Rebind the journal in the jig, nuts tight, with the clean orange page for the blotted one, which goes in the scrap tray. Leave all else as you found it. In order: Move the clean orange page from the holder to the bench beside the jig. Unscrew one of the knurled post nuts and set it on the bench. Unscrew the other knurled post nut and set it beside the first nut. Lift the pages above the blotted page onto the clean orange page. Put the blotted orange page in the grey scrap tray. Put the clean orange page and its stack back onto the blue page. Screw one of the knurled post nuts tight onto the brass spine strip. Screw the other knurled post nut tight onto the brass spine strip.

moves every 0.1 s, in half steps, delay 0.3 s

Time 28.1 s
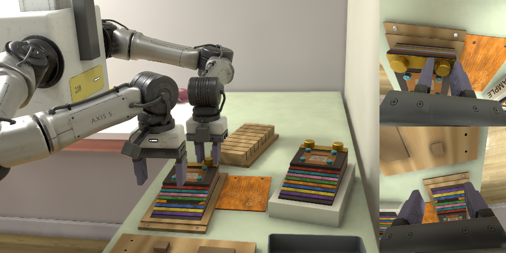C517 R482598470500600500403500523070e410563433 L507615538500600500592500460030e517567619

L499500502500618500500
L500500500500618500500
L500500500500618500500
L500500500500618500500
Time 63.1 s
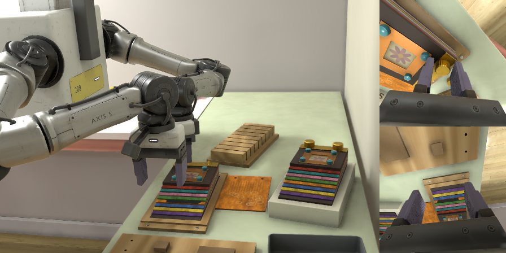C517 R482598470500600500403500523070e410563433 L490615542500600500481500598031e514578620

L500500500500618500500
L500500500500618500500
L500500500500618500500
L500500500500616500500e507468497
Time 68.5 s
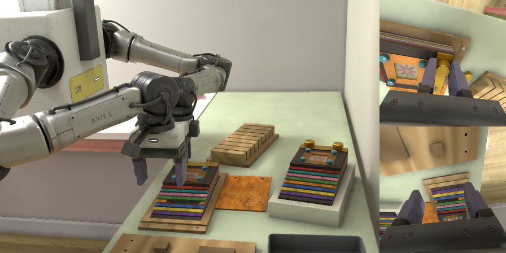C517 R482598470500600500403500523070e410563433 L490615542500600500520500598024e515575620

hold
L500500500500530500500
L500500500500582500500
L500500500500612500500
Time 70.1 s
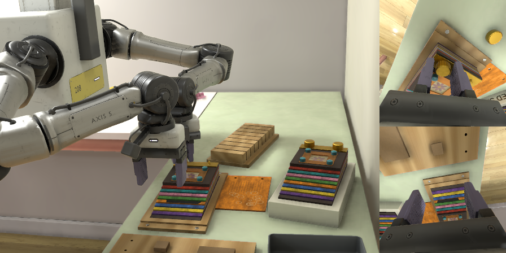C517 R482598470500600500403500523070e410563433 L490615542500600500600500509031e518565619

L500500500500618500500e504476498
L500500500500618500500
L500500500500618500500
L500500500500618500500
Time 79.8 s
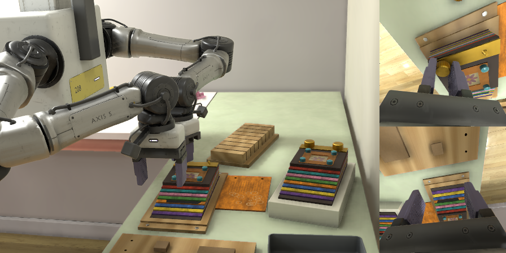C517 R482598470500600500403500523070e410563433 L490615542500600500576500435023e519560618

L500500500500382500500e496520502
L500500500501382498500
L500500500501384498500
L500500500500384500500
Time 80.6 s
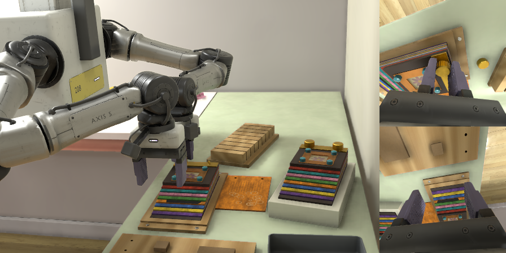C517 R482598470500600500403500523070e410563433 L490615542500600500558500582023e517570620

L500500500501382498500
L500500500501390498510e491524499
L500500500500422500507
L500500500500468500500
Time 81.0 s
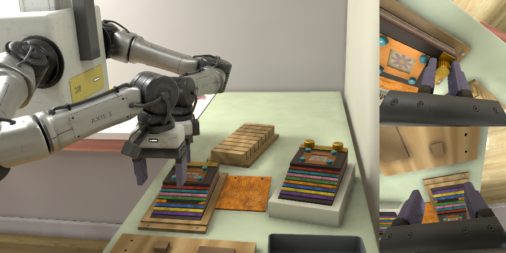C517 R482598470500600500403500523070e410563433 L490615542500600500478500598023e515575620

L500500500500532500500
L498500499500584500500
L500500500500610500500
L500500500500616500500
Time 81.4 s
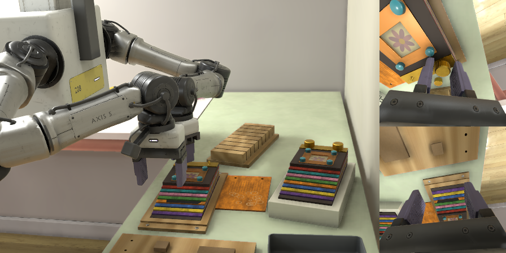C517 R482598470500600500403500523070e410563433 L490615542500600500440500580030e514579620

L500500500500618500500e510466499
L500500500500618500500
L502500501500618500500
L500500500502618501500
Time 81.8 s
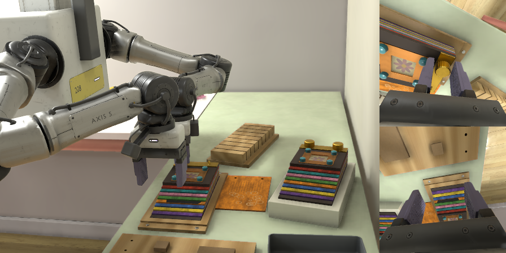C517 R482598470500600500403500523070e410563433 L490615542500600500512500599030e515575620

L500500500502618501500
L498500499500616500500e507472497
L500500500500616500500
L500498500500618500500
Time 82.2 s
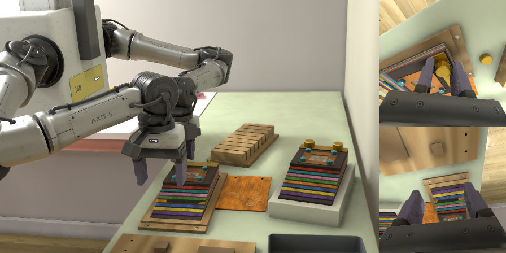C517 R482598470500600500403500523070e410563433 L490615542500600500582500558030e517569619

L500500500500618500500
L500500500500618500500
L500500500500618500500
L500500500500618500500
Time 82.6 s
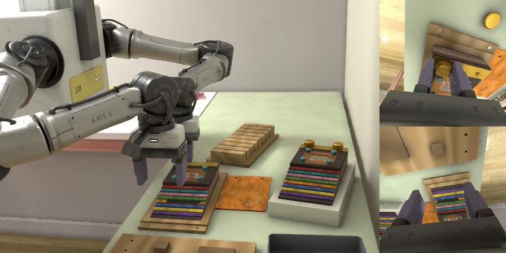C517 R482598470500600500403500523070e410563433 L490615542500600500598500478030e518564619

L500500500500618500500e502478494
L500500500502618501500
L503500499500618500500
L500500500500618500500
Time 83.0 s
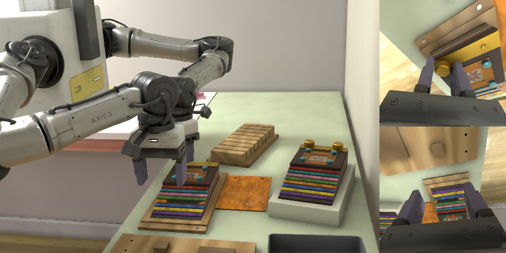C517 R482598470500600500403500523070e410563433 L490615542500600500550500413030e519560618

L499500502500616500500
L500500500500616500500e500480493
L500500500500618500500
L500500500500618500500
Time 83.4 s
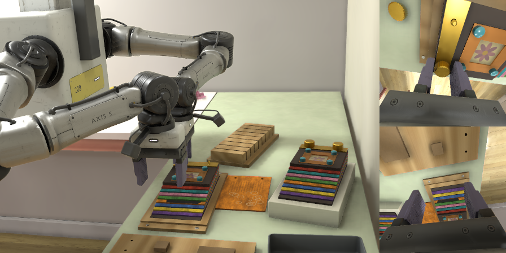C517 R482598470500600500403500523070e410563433 L490615542500600500469500405030e519557618

L500500500500618500500
L500500500500612500469
L500500500500578500500
L500500500500538500500
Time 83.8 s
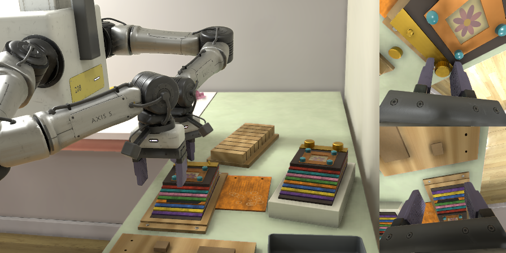C517 R482598470500600500403500523070e410563433 L490615542500600500409500459030e519553617

L500500500500512500500
hold
hold
hold
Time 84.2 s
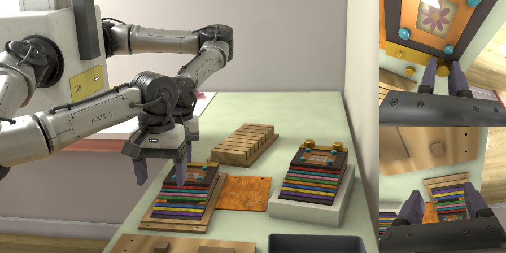C517 R482598470500600500403500523070e410563433 L490615542500600500400500505023e519552617

hold
L500500500500456500500
L500500500500410500500e500502500
L500500500500386500500
L500500500500384500500
L500500500500382500500
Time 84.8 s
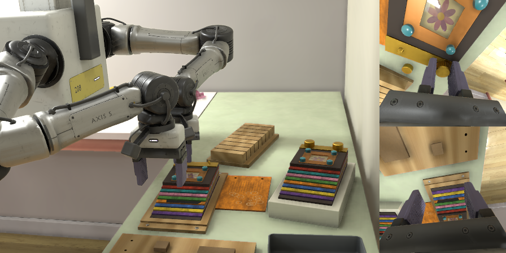C517 R482598470500600500403500523070e410563433 L490615542500600500401500486023e519552617

L500500500500382500500
L500500500500382500500
L500500500500382500500e498510499
L500500500500382500500
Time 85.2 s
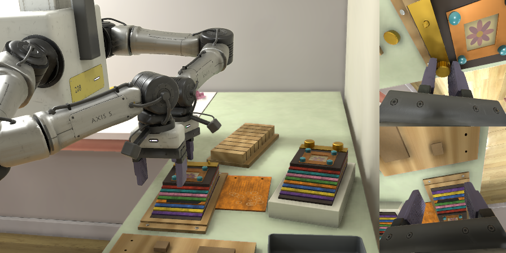C517 R482598470500600500403500523070e410563433 L490615542500600500444500417023e519554617

L500500500500382500500
L500500500500382500500
L500500500500382500500
L500500500500382500500
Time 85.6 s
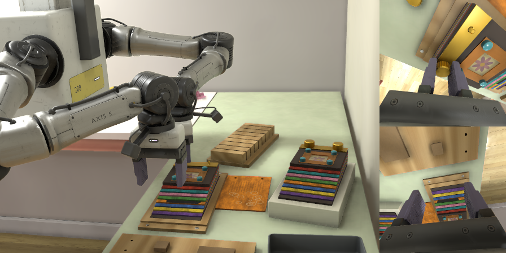C517 R482598470500600500403500523070e410563433 L490615542500600500523500403023e519557618

L500500500500382500500e497516501
L500500500500382500500
L500500500501384498500
L500500500501384498500
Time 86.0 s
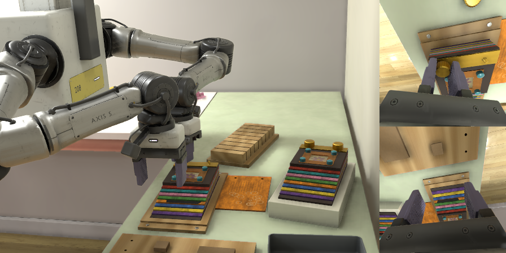C517 R482598470500600500403500523070e410563433 L490615542500600500588500452023e518562619

L500500500500382500500
L500500500498382499500e496520502
L500500500498382499500
L500500500500382500500
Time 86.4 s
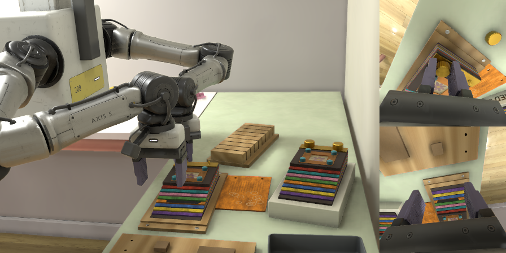C517 R482598470500600500403500523070e410563433 L490615542500600500595500532023e518565619

L498500499500382500500
L499500497500382500500
L498500499500382500500e493522500
L500500500500382500500
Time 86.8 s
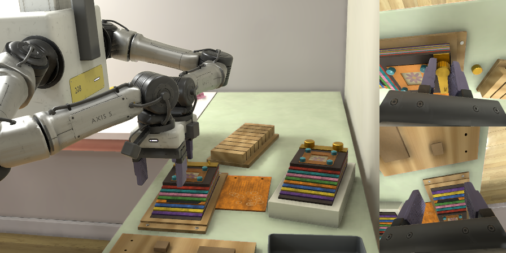C517 R482598470500600500403500523070e410563433 L490615542500600500539500592023e517570620

L500500500500390500500
L500500500500424500500
L500498500500462500500
L500498500500486500500
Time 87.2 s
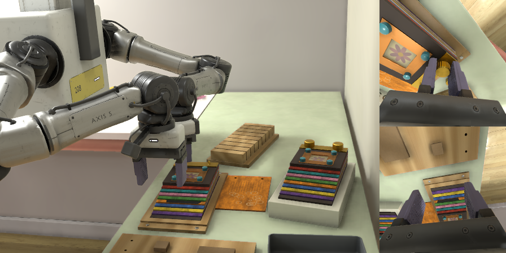C517 R482598470500600500403500523070e410563433 L490615542500600500458500591023e515576620

L500496500
L500490500
L500486500
L500488500
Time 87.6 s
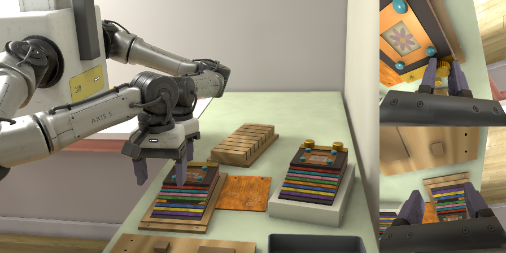C517 R482598470500600500403500523070e410563433 L490615542500600500436500577023e514579620

L500492500
hold
hold
hold
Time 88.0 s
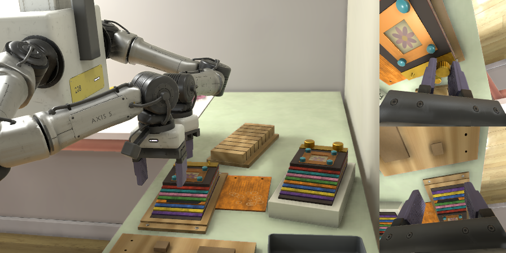C517 R482598470500600500403500523070e410563433 L490612542500600500436500577023e514578620

L502488501500504500500
L501478503500512500500
L503482509500532500500
L505494515500554500500
L505502525500580500500
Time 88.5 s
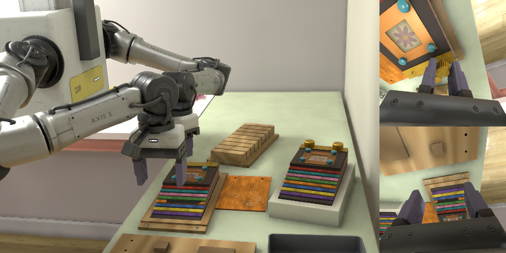C517 R482598470500600500403500523070e410563433 L490611542500600500437500578023e514577619

L506502530500600500500e514472530
L507502533500612500500
L507502533500616500500
L507502533500616500500
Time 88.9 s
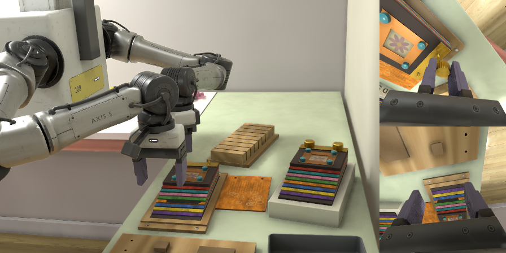C517 R482598470500600500403500523070e410563433 L491609546500600500477500597023e516574622

L509502534502616501500
L510502533502618501500
L508502532500618500500
L508504532500614500500e509472534
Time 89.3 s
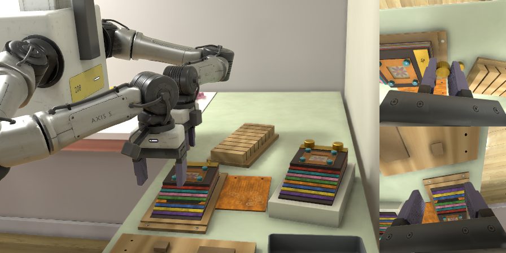C517 R482598470500600500403500523070e410563433 L492610553500600500555500584023e519569629

L506508530500606500500
L505520525500586500500
L504532517500562500500
L502548511500536500500
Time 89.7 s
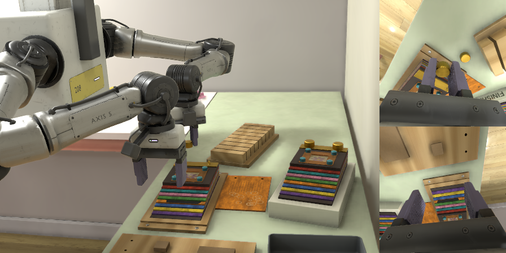C517 R482598470500600500403500523070e410563433 L494611560500600500599500517023e520564636

L501558506500516500500
L499558502
L498552499
L501536498
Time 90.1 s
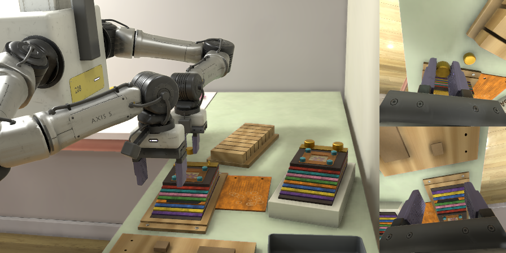C517 R482597470500600500403500523070e410563433 L495617563500600500598500479023e520565640

L500522500500500500511
L500510500
L500504500
hold
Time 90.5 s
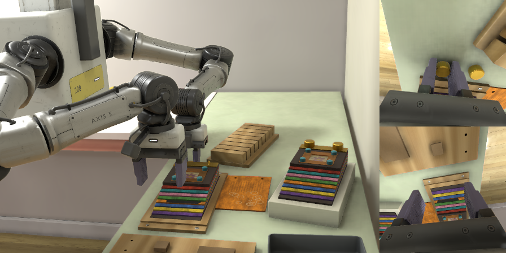C517 R482598470500600500403500523070e410563433 L495628563500600500597500478023e519571641

hold
hold
hold
hold
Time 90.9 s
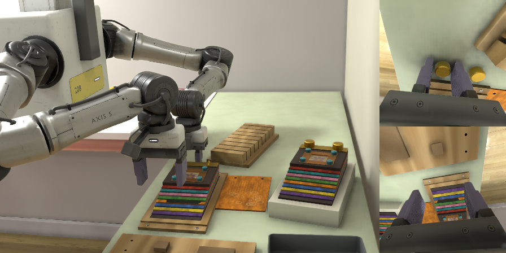C517 R482598470500600500403500523070e410563433 L495629563500600500597500478034e518572641

R501504506 L500484500
R503510514 L500468500500500500536
R507522526 L502452497
R509532537 L504450493
R511542550 L508466484
R512550558500498500500 L512486474497500501500
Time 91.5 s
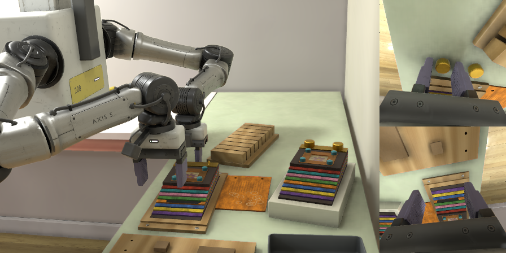C517 R482598471500600500403500523070e411564434 L495626563500600500597500478034e519570641

R513552564 L517496466
R513550564 L521498461497500501500
R512546555 L519498460497500501500
R509538544 L515498467
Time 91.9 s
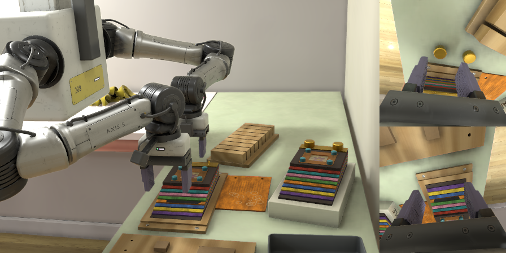C517 R485607481500600500403500523070e417570436 L496619560500600499597500478055e520567638

R506526530 L510498478
R504516519 L507500485498500499500
hold
R501502503
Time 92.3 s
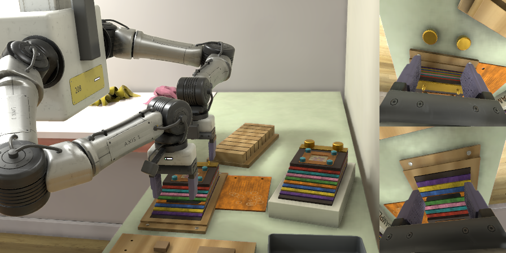C517 R487616492500600500403500522070e425579440 L500618552499600498597500478070e520567633

hold
hold
R502504501 L500504500
R502510501 L500510500
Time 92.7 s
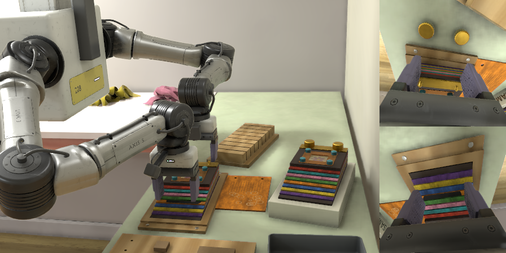C517 R488618495500600500403500522070e426580442 L501618550500600497597500478070e519567631

R501518503 L499518497
R501522506 L499522497e498506499
R501522506 L499520497e498506499
R502516504 L501514498e498506499
R501508503500502500500 L499508497e499502497
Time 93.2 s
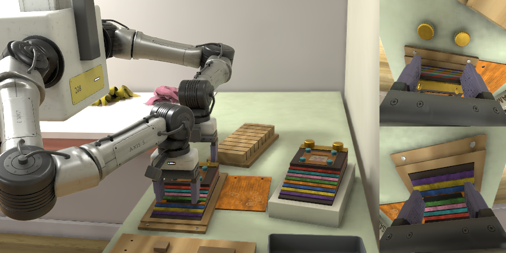C517 R488620495500600500403500522070e426581442 L501620550500600497597500478070e519568631

R501502506 L499502494
R502500511 L498500489
R505500515 L497500486
R503500514 L498500489
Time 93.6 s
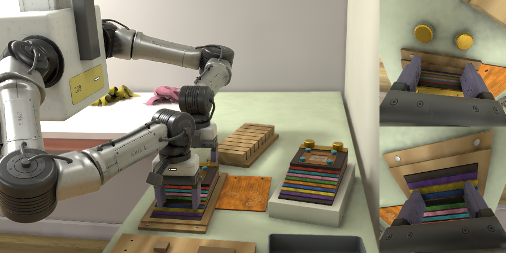C517 R488623496500600500403500522070e426583443 L501623550500600497597500478070e519569630

L498500489497500501500
hold
hold
R503496514 L497496491
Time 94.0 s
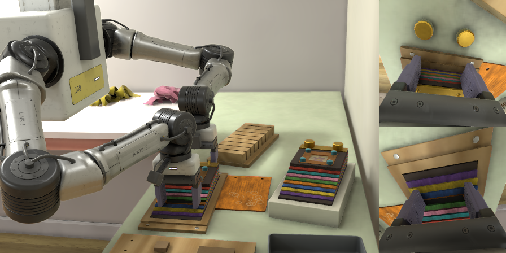C517 R488623497500600499403500523070e428583443 L501623549500600498597500477070e519568629

R503490514 L497490491
R504482512 L498482489
R502474511 L498472489
R502468511 L498466489
R502468511 L496464488
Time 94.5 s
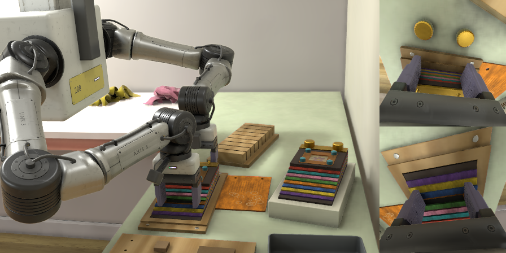C517 R488623497499600498403500523070e428583444 L501623549500600499597500477070e519568629

R502468511 L496464488
R502470511 L496468488
R504476512 L498474489
R504486512 L498482489
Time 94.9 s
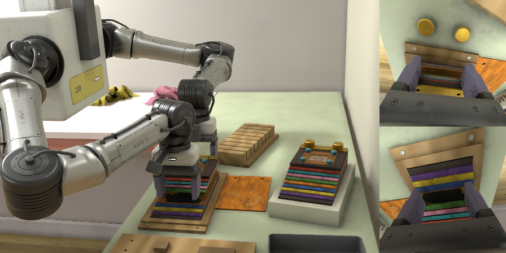C517 R488618497499600498403500523070e429581443 L501618549500600499597500477070e519565629

R504492512
L496492488
hold
hold
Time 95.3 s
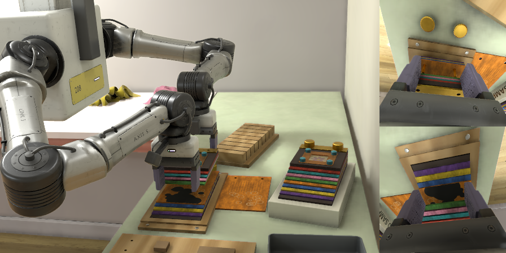C517 R488613497499600498403500523070e430580443 L501613549500600499597500477070e520563629

hold
R508498513 L502496489
R517498511 L509496489
R531496511 L524494489
R543496511 L536494488
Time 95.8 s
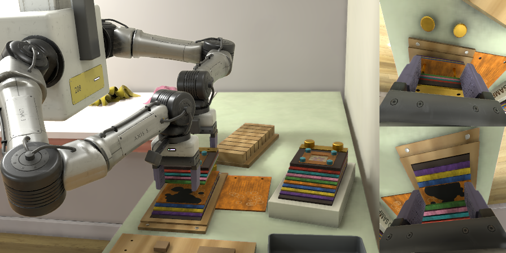C517 R488613497499600498403500523070e430580443 L501613549500600499597500477070e520563629

R553496510 L549494487
R560498510 L554494487
R564496511 L558492488
R567496510 L558492488
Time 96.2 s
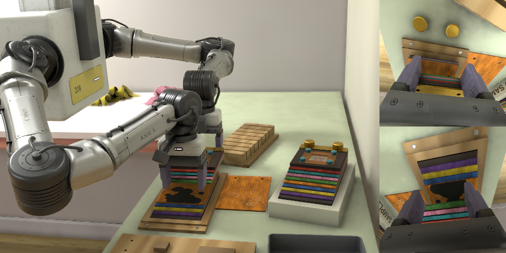C517 R493613497499600498403500523070e434581444 L506613549500600499597500477070e520562630

R567494510 L560492489
R566496509 L558494488
R563498510 L556494487
R558500509 L554498487e500492488
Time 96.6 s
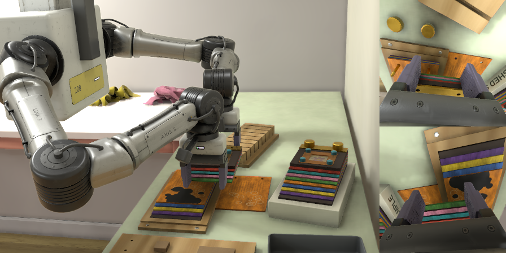C517 R505613497499600498403499523070e442581449 L518613548500600499597500477070e520562630

R551508509 L544504488
R540516512 L534514489
R524528511 L518526488
R512536510 L505536489
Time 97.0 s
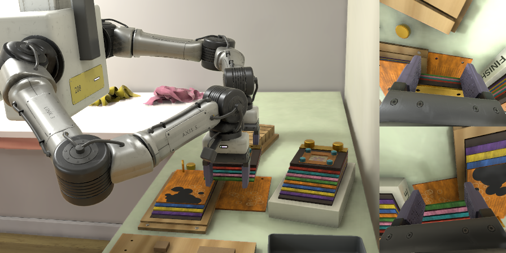C517 R517613496499600498403499523070e450581454 L530613548499600499597500477070e520561630

R505544510 L498540489
R502546511 L498542489
R502540511 L498538489
R502534511 L496532488
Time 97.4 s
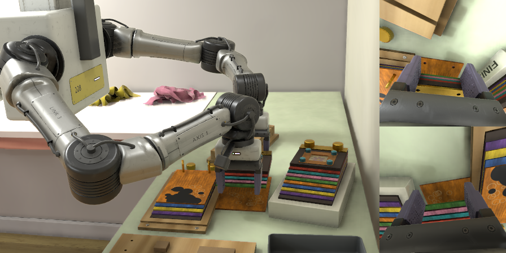C517 R523618496499600498403500523070e453583456 L535618548500600499597500477070e520563628

R504522512 L496520488
R504514512 L496510488
R502506511 L495504490
R500502512 L492500490
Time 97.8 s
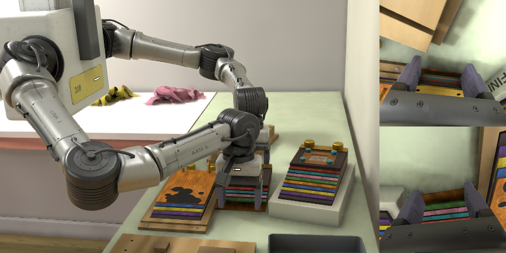C517 R523627496499600498403500523070e452586457 L535627548500600499597500477070e519568628

R497500512 L489498491
R497498512 L489496491
R496500509 L492496495
R495500504 L494496498
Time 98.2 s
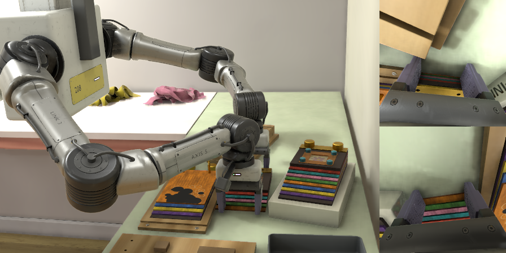C517 R522629496499600498403500523070e451587458 L535629548500600499597500477070e518569628

R495498497 L497496505
R497498491 L502496508
L505498508
hold
